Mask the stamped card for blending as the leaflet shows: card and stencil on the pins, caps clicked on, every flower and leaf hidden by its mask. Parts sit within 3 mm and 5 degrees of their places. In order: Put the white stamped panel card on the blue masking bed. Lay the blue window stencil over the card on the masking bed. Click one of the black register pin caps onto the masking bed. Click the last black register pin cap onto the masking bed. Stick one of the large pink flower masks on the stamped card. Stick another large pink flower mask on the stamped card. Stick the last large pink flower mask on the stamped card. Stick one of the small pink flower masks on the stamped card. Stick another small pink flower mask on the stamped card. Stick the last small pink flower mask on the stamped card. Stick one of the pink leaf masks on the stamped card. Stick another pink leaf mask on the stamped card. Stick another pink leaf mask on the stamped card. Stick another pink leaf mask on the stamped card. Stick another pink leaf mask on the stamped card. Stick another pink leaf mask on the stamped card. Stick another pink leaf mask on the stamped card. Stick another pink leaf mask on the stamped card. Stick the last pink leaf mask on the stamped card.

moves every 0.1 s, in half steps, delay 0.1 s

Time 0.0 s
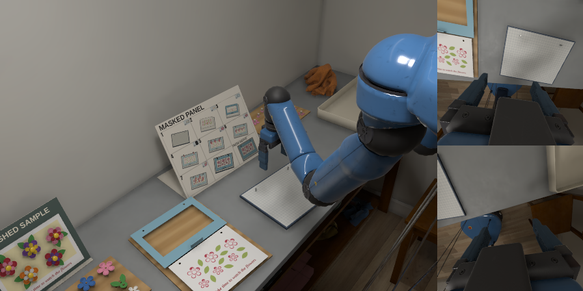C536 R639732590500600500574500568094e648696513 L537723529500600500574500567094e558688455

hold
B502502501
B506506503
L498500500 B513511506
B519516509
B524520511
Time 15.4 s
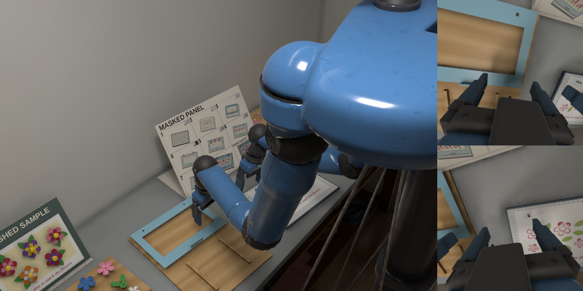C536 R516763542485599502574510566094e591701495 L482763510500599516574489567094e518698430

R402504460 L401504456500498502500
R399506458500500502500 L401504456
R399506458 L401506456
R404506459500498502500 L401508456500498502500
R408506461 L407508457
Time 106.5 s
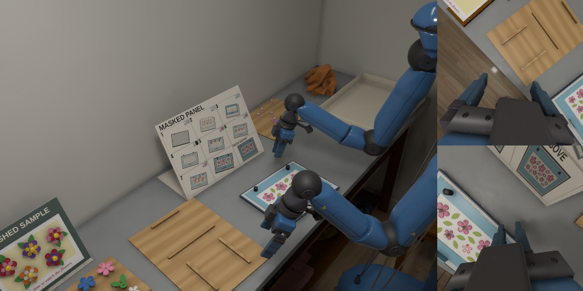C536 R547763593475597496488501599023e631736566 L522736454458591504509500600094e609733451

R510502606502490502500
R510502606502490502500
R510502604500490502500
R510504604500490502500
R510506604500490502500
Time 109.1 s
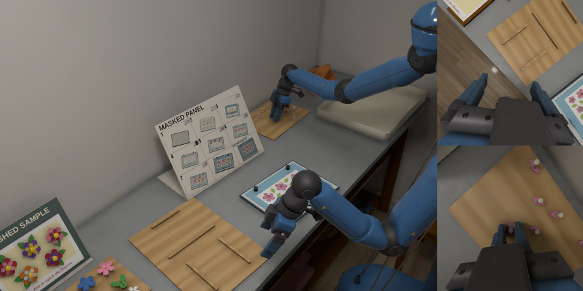C536 R553775672472595489465500594023e615708614 L522736454458591504508500600094e609733451

R500500500500500500478
hold
hold
hold
hold
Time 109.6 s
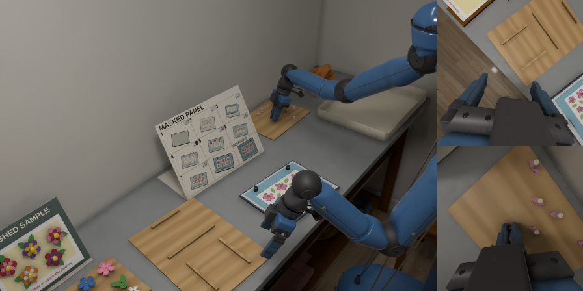C536 R553775672472595489465500594009e615708614 L522736454458591504508500600094e609733451

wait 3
R502480500
R502462496500502500500
R502454472500508500500
R503454442500514500500
R507470413500518500500
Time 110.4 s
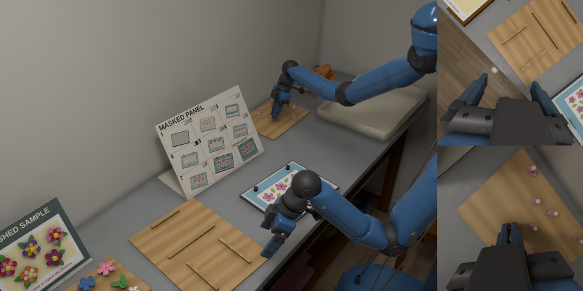C536 R553768670472595490468500595009e617712610 L522736455458591504508500600094e609733451

R508486399498522500500
R508494393498526500500
R508496393498526500500
R510498393498524500500
R508498393498524500500
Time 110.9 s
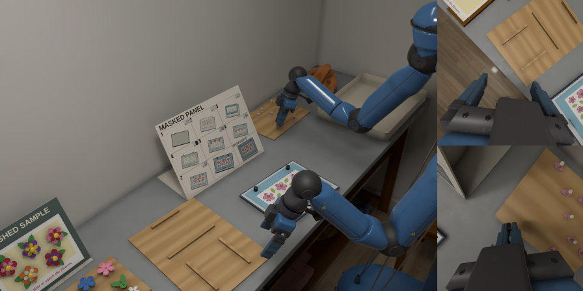C536 R555764646470595497487499599009e626729589 L522736454458591504508500600094e609733451

R508500393498526500500
R510500393498526500500
R510500393500526500500
R508502395500524500500
R508502395498524500500
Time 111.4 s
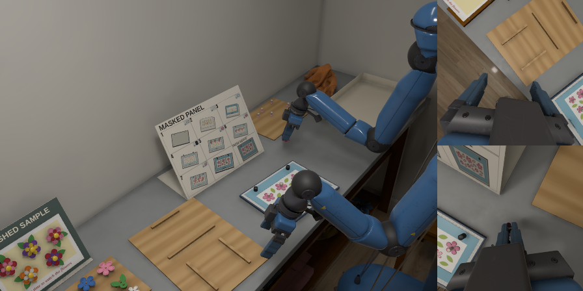C536 R558763617470595504512500599009e637737570 L522736454458591504508500600094e609733451

R510502395498526500500
R510504395498526500500
R510506395498524500500
R510506395498524500500
R510506395498524500500
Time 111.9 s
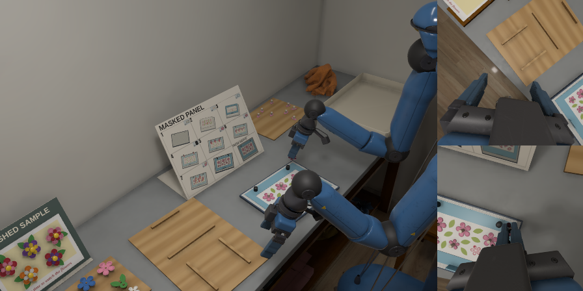C536 R561764585472595512538500593009e649739559 L522736454458591504508500600094e609733451

R508508397498524500500
R508508401498524500500
R508506421500518500500
R505506448500512498500
R501504474498506498500
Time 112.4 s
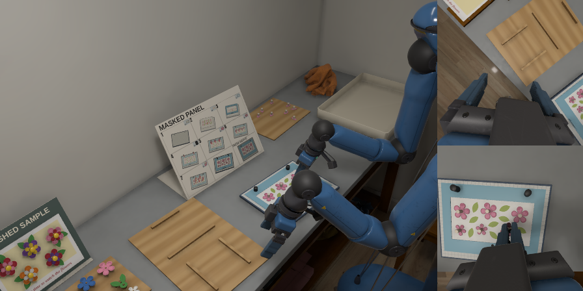C536 R564766559474595518557500582009e653739558 L522736454458591504508500600094e609733451

R500500492498502500500
hold
hold
hold
R498514500
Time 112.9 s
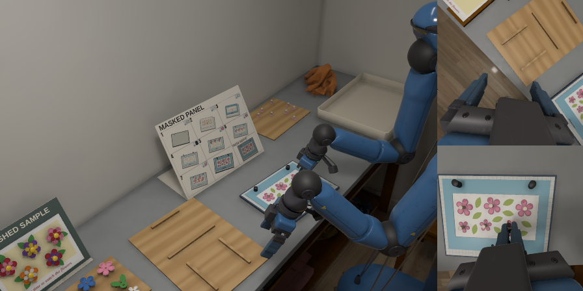C536 R565766555475595518559500580009e652739557 L522736454458591504508500600094e609733451

R498526498
R498528498
R500524500
R502518500
R502512500500502500510
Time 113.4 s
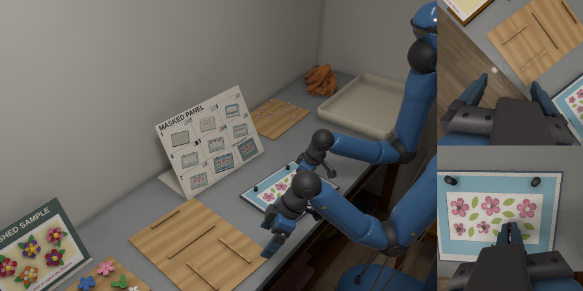C536 R564772555476595518559500580009e654739558 L522736454458591504508500600094e609733451

R500506500500502500507
hold
hold
hold
hold
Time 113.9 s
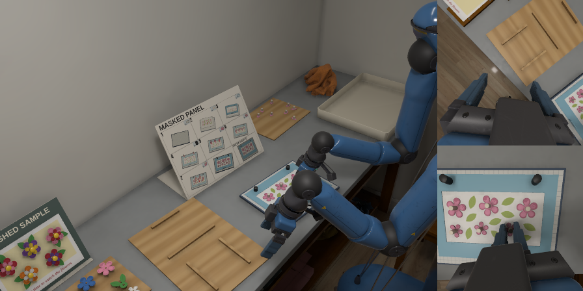C536 R564774555476595518560500580016e654739558 L522736454458591504508500600094e609733451

hold
hold
R500482500
R502462506500500500507
R504454530
R507458558
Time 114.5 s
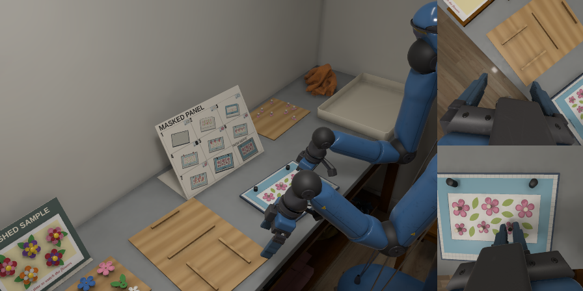C536 R565768556476595518560500580016e653739558 L522736454458591504508500600094e609733451

R509472584500500498500
R512488599
R512496605
R512498607500500500500
R512498607
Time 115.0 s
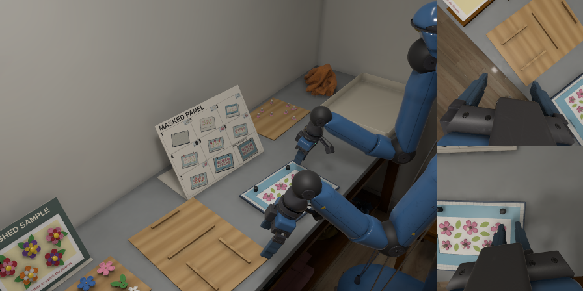C536 R567763581476596517560501580023e653739558 L522736454458591504509500600094e609733451

R512500605
R512500605502500498500
R512500607
R512500607500502498500
R512502605
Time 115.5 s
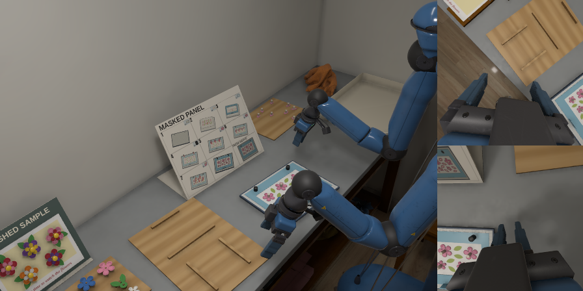C536 R570763611477596516560500580023e647739562 L522736454458591504508500600094e609733451

R512502605
R512502605
R512504607
R512504607
R512504607500500498500
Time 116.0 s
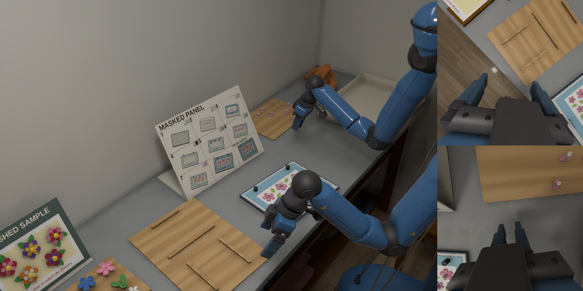C536 R573764640478596516560501580023e638736575 L522736454458591504508500600094e609733451

R512504605
R512504605
R512506605
R512506605
R510506606
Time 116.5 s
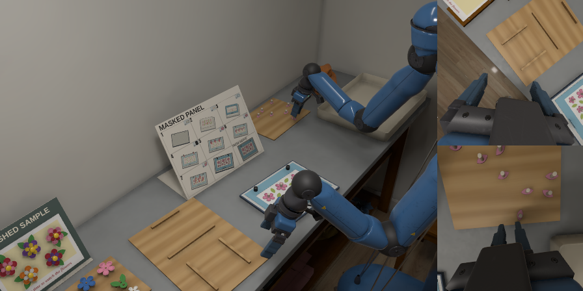C536 R576766670478596515560501580023e631729593 L522736454458591504509500600094e609733451

R510508606500502498500
R512508599
R508504578
R505502552
R501500526
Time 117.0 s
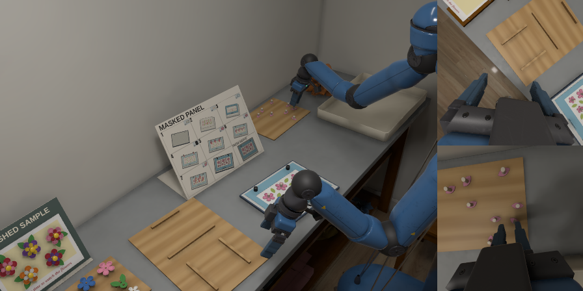C536 R579768694479597515561501580023e627715613 L522736455458591504509500600094e609733451

hold
hold
hold
hold
R500516500500504500500
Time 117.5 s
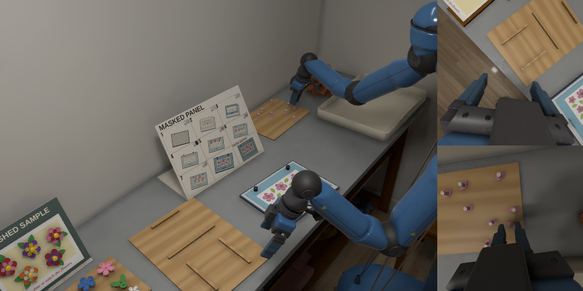C536 R579768697479597515561500580023e626712616 L522736454458591504508500600094e609733451

R500530502500508500500
R500534500500506500500
R500528500
R500518500
hold
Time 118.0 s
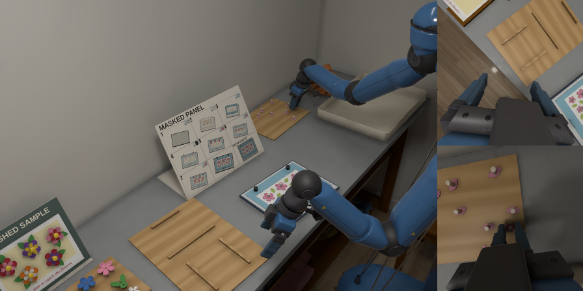C536 R579775697480597516564500577023e626712616 L522736454458591504508500600094e609733451

hold
R500498498500502500478
hold
hold
hold
R502500500
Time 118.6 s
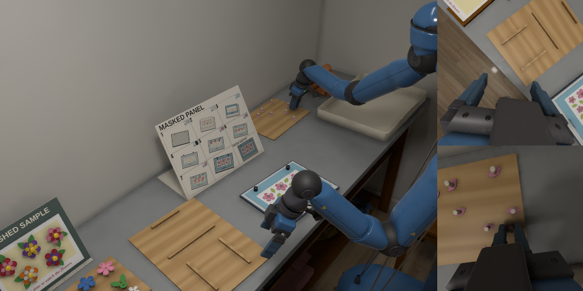C536 R579775697480597516564500577013e626712616 L522736454458591504508500600094e609733451

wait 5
R502500500
hold
hold
R502482500
R502462496
R496454472500498500500
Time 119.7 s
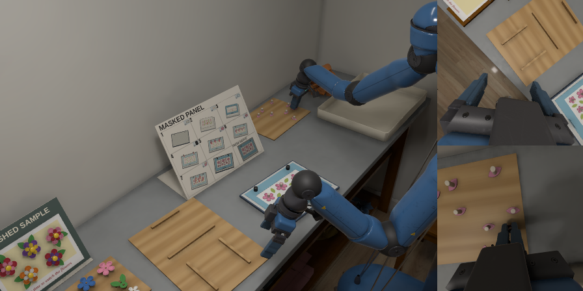C536 R579774697480597516564500577009e626713616 L522736454458591504508500600094e609733451

R489456445500496500500
R485470419500494500500
R482486403500492500500
R480494397500492500500
R482496395498492500500
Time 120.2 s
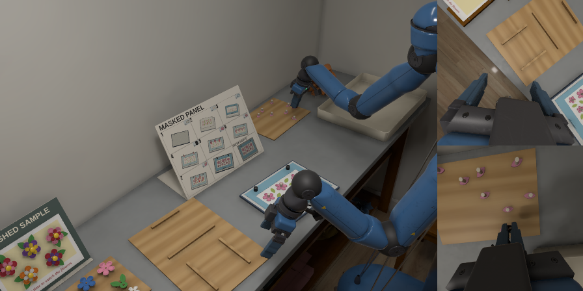C536 R577765680479596516561500579009e628723603 L522736454458591504508500600094e609733451

R482498395498492500500
R482498397498492500500
R482498397498494500500
R480500395498494500500
R480500395500492500500
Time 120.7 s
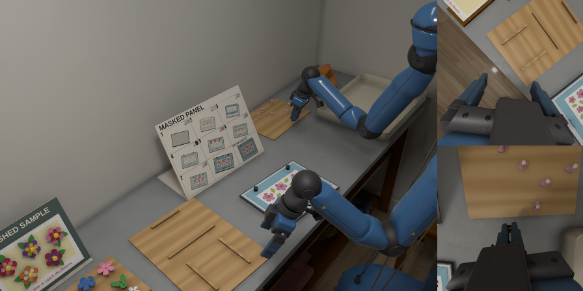C536 R572763652478597515556500583009e633733585 L522736454458591504508500600094e609733451

R482500397500492500500
R482500397498492500500
R482502397498492500500
R482502397498494500500
R482502397498494500500
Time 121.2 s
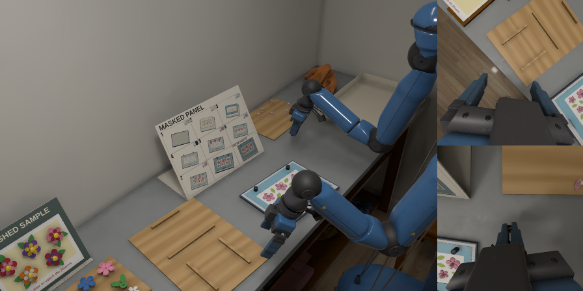C536 R568764623478597513550499587009e639737570 L522736454458591504508500600094e609733451

R482502397498492500500
R482504397500492502500
R482504395500492502500
R482504397498492500500
R480506397498492500500
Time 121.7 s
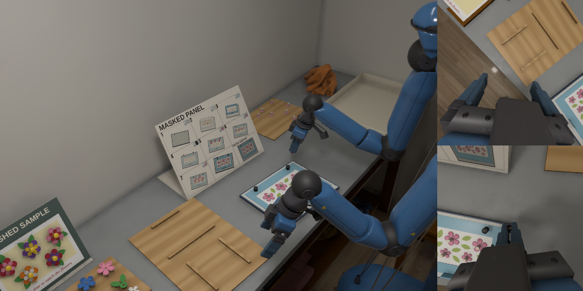C536 R563764594477596512544499590009e646739561 L522736454458591504508500600094e609733451

R480508397498494500500
R482506399498494500500
R485506405498492500500
R486506425
R489504447498496500500
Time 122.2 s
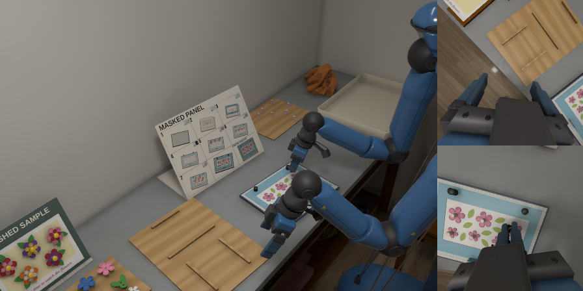C536 R559766567476597510539499592009e647739558 L522736454458591504508500600094e609733451

R494500472
hold
hold
hold
hold
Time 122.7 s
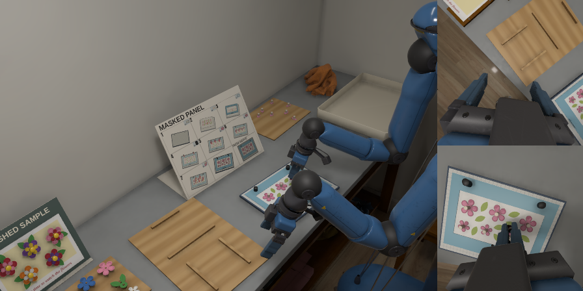C536 R558766559476597509537500593009e646739557 L522736454458591504508500600094e609733451

R498514500
R498528502
R500528502
R500522500500498502500
R500518500
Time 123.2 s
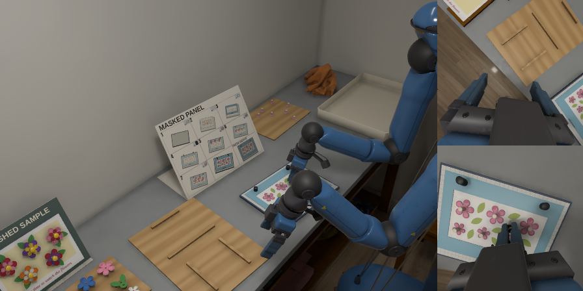C536 R557771560476597509537500593009e647739557 L522736454458591504508500600094e609733451

R500512500500500500510
R500506500500500500507
hold
hold
hold
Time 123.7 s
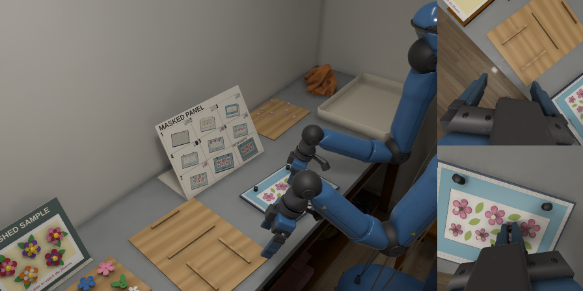C536 R557774560475596509536500593011e649739558 L522736454458591504508500600094e609733451

hold
hold
hold
R500480500
R500462504500502500507
R504454528
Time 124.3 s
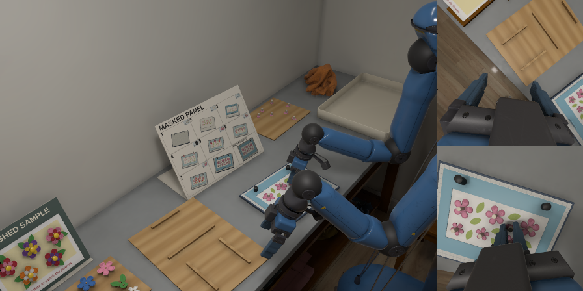C536 R557772560476597509536500593016e648739557 L522736454458591504508500600094e609733451

R505458558500502500500
R507472584500504498500
R510488600500504498500
R512496605500504498500
R512498605500504500500
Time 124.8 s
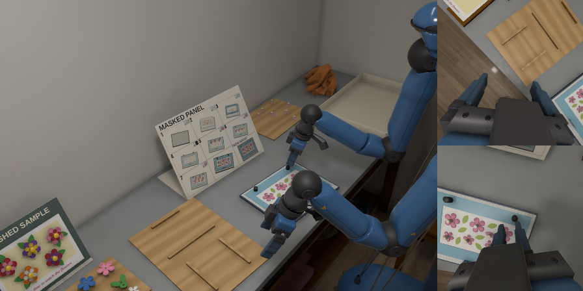C536 R559763580476597509539501592023e645739559 L522736454458591504509500600094e609733451

R510498606502506500500
R510498608502506498500
R510500606500504498500
R510502606500504500500
R510502606502506500500
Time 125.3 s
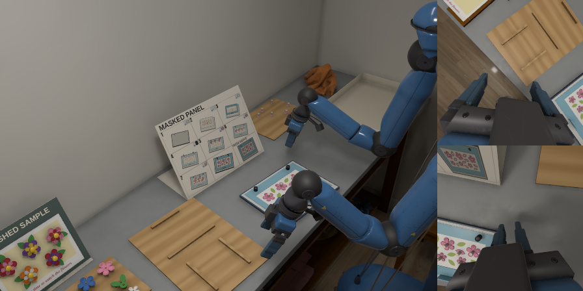C536 R562763609478597509543501590023e639738566 L522736454458591504508500600094e609733451

R512502605502506498500
R512502605502504498500
R510504606502504498500
R510504606500506500500
R510504606500506500500
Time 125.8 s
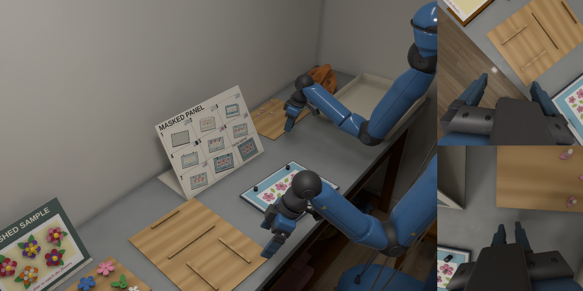C536 R564764639479597511547500588023e632734579 L522736454458591504508500600094e609733451

R510506606
R510506606502504498500
R510506606502506498500
R510506604
R510508602500504500500
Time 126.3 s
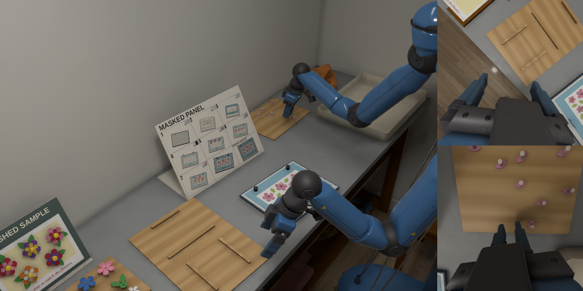C536 R567766668481597511551500586023e625725597 L522736454458591504508500600094e609733451

R508508598500506500500
R506506578
R505504552502502500500
R501500524
R500498508
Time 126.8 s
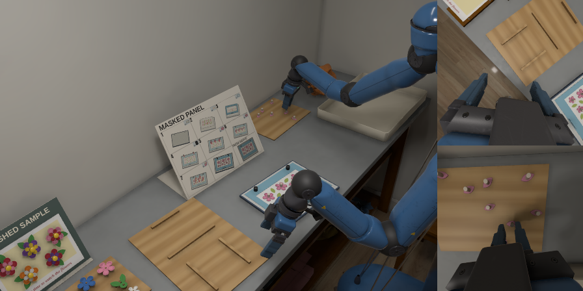C536 R569768689481598511553501585023e621712613 L522736455458591504508500600094e609733451

hold
hold
hold
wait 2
R498500498
hold
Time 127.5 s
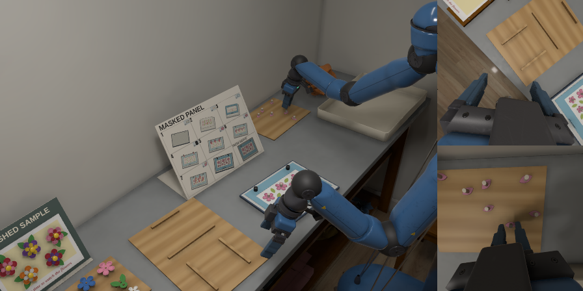C536 R569768689481597512553500585023e621712614 L522736454458591504508500600094e609733451

R498498500
hold
hold
hold
R502514500500506500500
R502528502500510498500
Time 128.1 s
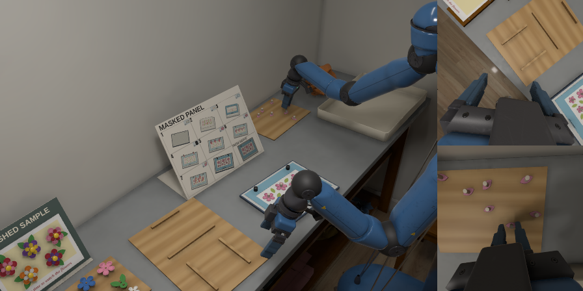C536 R568768689481598512553500585023e621711614 L522736454458591504508500600094e609733451

R502532502
R500528500
R500518500
R500504500
hold
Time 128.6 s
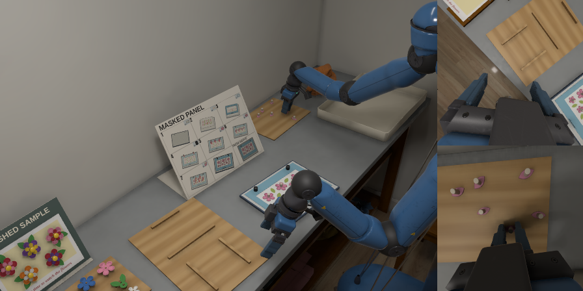C536 R569775690483598512557500582023e620711614 L522736454458591504508500600094e609733451

R502498498500500500478
R500500500
hold
hold
hold
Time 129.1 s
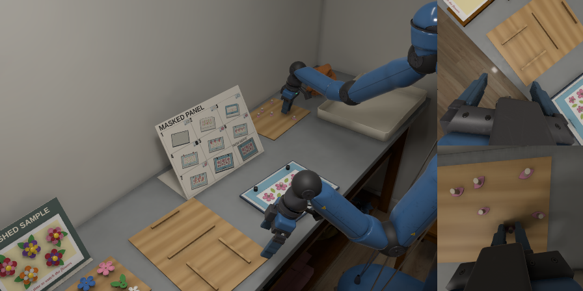C536 R569775690483598513557500582017e620711614 L522736454458591504508500600094e609733451

hold
hold
hold
R502480500
R500462494
R496454470500494500500
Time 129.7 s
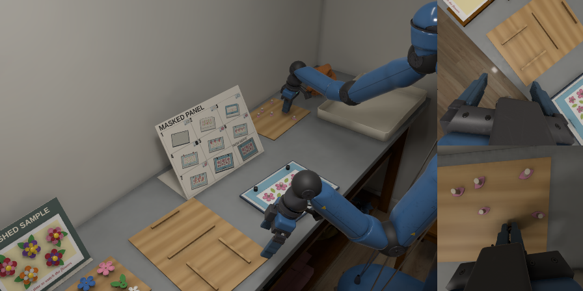C536 R569774690483598513557500582009e620711614 L522736454458591504508500600094e609733451

R491456440500488500500
R487472415498482500500
R484488399498478500500
R484496393498476500500
R484498393498478500500
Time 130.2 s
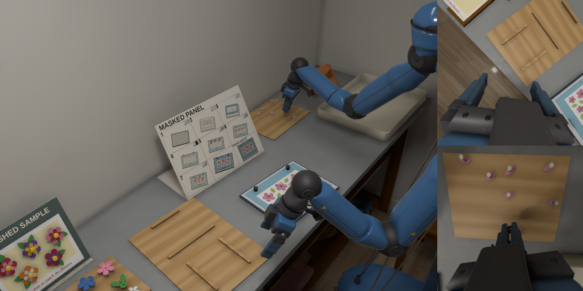C536 R567765675481598511548500588009e623721602 L522736454458591504508500600094e609733451

R484498393500478500500
R484498391500476500500
R484498391498476500500
R484498391498476498500
R484500391498476498500
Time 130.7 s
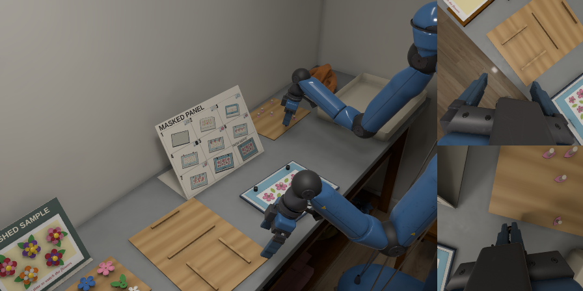C536 R562764643479598506526499596009e628731585 L522736454458591504508500600094e609733451

R484502393498478500500
R484502393498478500500
R484500393500476500500
R484500391500476500500
R484502393498478500500
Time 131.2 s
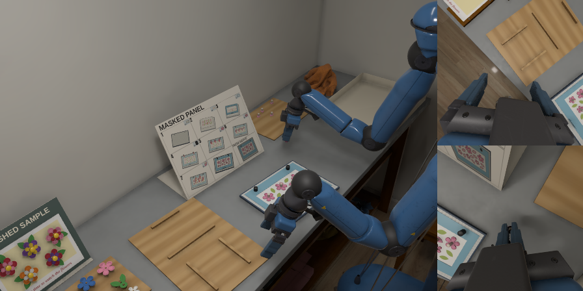C536 R558763613479598502505499600009e633736572 L522736454458591504508500600094e609733451

R484502393498478500500
R484502393498476500500
R484504393498476500500
R486504393498478500500
R484504393500478502500
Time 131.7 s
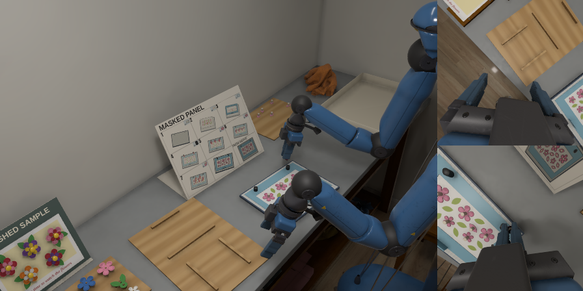C536 R554764583479598497483499599009e637737563 L522736454458591504508500600094e609733451

R484504393500478500500
R486504393498478500500
R484506395498476500500
R484506397498476500500
R486506401498480500500
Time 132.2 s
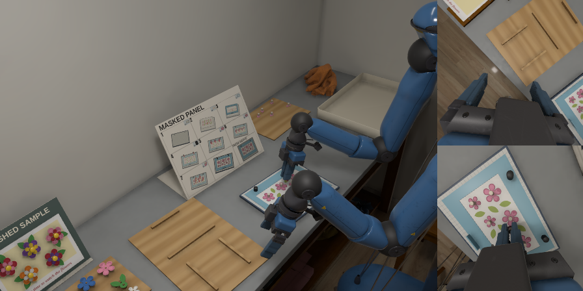C536 R551765554480598493462499593009e636738558 L522736454458591504508500600094e609733451

R487504421498484500500
R491502446498488500500
R496500472
R500500492500498500500
hold
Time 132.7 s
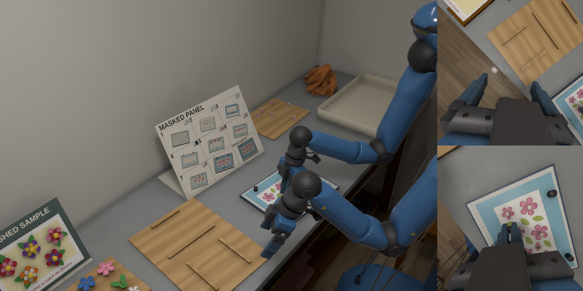C536 R548766535481598490451500587009e633737554 L522736454458591504508500600094e609733451

hold
hold
R498514500
R498526500
R500528500
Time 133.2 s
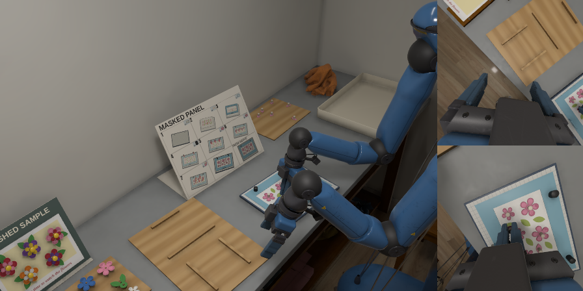C536 R548769535482598490450500587009e633737554 L522736454458591504508500600094e609733451

R500524500
R500518500
R502512500500498502510
R502506500500498502507
R500500500500500500500
